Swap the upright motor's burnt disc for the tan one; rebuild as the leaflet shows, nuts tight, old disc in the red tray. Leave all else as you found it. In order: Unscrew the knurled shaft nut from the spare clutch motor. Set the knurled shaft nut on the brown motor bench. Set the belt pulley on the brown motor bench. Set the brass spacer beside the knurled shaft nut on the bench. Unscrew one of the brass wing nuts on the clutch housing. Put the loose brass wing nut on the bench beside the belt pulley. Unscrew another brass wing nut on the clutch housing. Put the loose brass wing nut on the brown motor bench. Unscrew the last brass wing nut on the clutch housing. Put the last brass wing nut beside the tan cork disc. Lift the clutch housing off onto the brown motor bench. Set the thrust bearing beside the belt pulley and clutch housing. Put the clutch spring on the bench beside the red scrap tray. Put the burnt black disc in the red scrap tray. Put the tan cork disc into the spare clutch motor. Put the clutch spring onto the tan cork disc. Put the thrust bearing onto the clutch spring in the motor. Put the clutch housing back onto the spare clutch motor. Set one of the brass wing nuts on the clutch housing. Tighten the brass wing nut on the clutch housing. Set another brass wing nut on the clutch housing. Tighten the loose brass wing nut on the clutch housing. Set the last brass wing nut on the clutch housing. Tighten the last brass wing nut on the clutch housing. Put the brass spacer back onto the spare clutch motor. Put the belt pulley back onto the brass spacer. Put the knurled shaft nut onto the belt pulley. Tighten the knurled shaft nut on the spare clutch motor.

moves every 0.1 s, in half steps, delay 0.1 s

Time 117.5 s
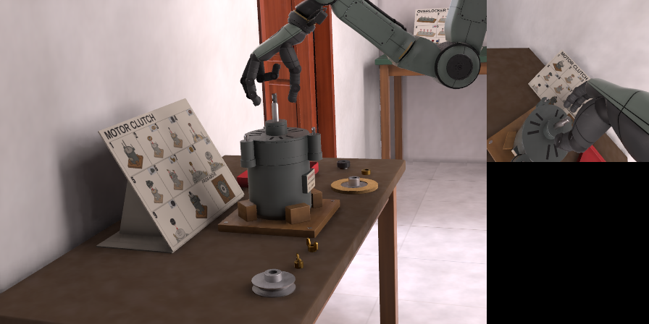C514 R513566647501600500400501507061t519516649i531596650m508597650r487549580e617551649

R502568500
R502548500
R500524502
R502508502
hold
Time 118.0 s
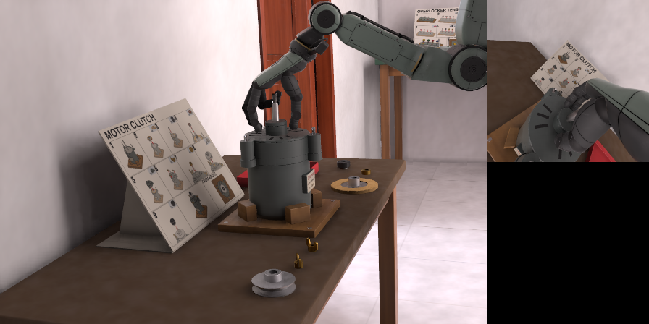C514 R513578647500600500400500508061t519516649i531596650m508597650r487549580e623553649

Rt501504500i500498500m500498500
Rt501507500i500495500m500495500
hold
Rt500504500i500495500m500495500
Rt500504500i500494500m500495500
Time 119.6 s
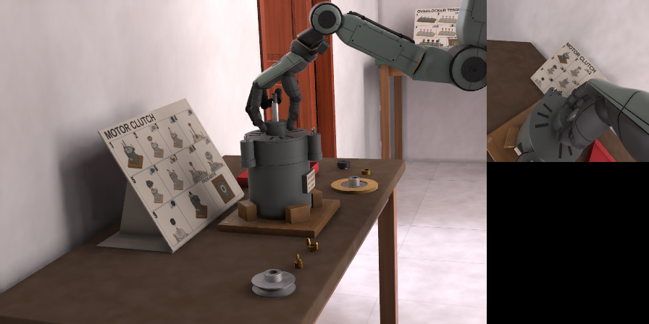C514 R513578647500600500400500508040t520526649i531585650m507585649r487549573e623553649

Rr500501497
R500496500
R500478500r500501497
R498456500
R498434500
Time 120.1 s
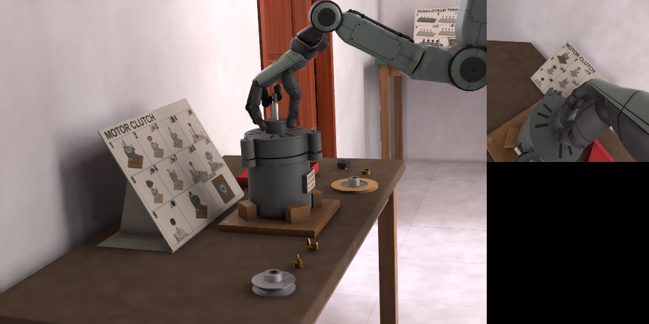C514 R513575647500600500400500508040t520526649i531585650m507585649r487551568e623553649

R500420500
R500418500
R500422500
R500424500
R500422500
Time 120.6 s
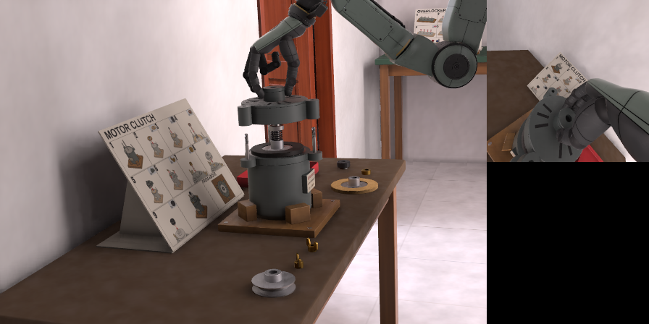C514 R513556647500600500400500508040t520526649i531585650m507585649r487551568e614550649

R500422500
R499426496
R491436480
R480448461
R467474434
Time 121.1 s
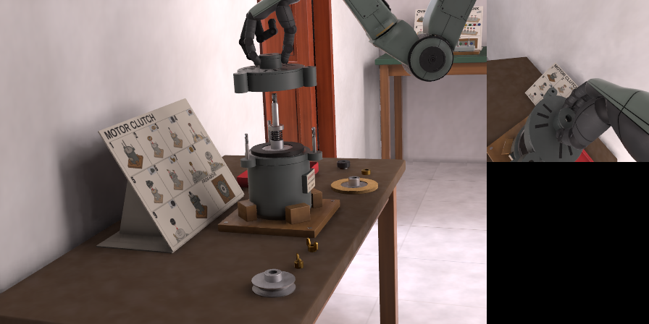C514 R511538644500600500400500508040t520526649i531585650m507585649r487551568e600546648

R456496416
R451506408
R451506408
R455516410
R457528413i497482495m501485495r500501499
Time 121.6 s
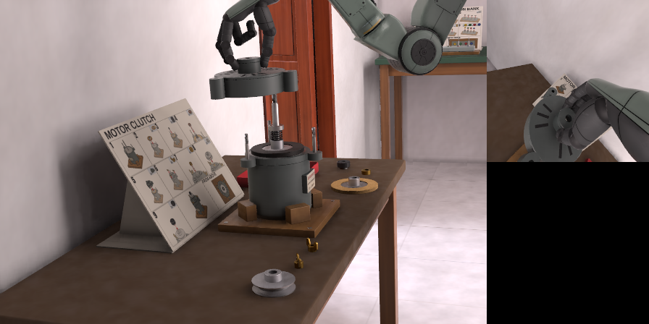C514 R497540618501600500400501508040t520526649i532585650m507585649r487551568e589539636

R461546421
R465562434
R475578450
R481590465
R489596476
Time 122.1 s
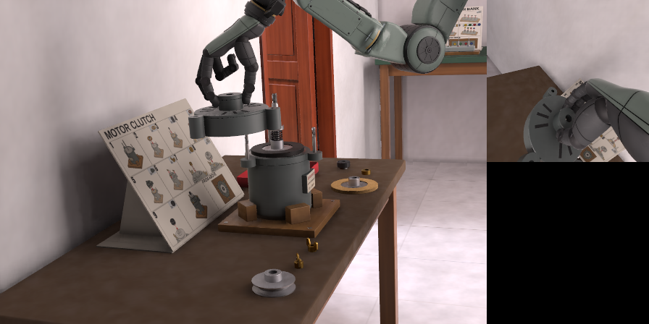C514 R488559601501600501400501508040t520526649i531585650m508585650r487552567e591539630

R492598483
R492598485
R494600485
R494600487
R492600487
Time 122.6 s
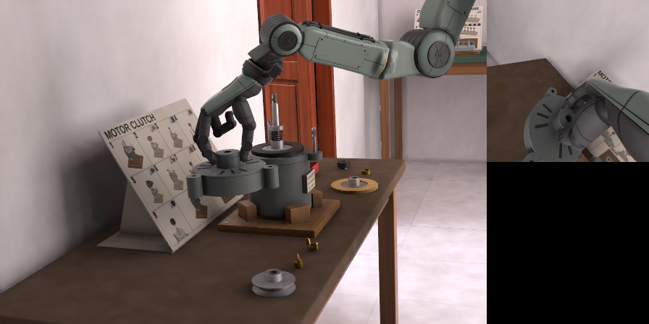C514 R486585597501600500400501507040t520526649i531585650m508585650r487552567e595541630

R494596487
R496590489
R497580493
R499566496
R500550500
